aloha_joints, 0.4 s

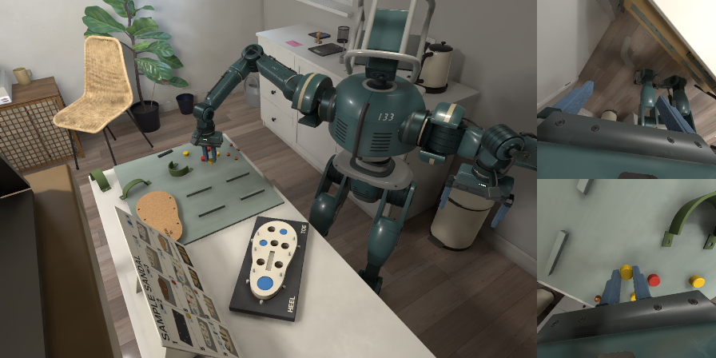R joints 58 114 -82 109 95 -65 -29, 231 -565 53, 0 0 -100, 41 -91 0, 21. L joints 105 90 -72 135 114 -113 50, 258 343 252, 0 0 -100, 0 -100 0, 110. Torso joints 352. Base. Camera 1044 278 876, -64 -44 -63, -55 83 -2
[1.827, 1.574, -1.256, 2.353, 1.991, -1.964, 0.865, 1.00, 1.004, 1.988, -1.435, 1.904, 1.664, -1.130, -0.509, 0.19, 0.352, 0.000, 0.000, 0.000]

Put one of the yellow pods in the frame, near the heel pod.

[1.826, 1.576, -1.257, 2.354, 1.990, -1.962, 0.863, 1.00, 1.045, 1.868, -1.297, 2.080, 1.589, -1.293, -0.188, 0.17, 0.352, 0.000, 0.000, 0.000]
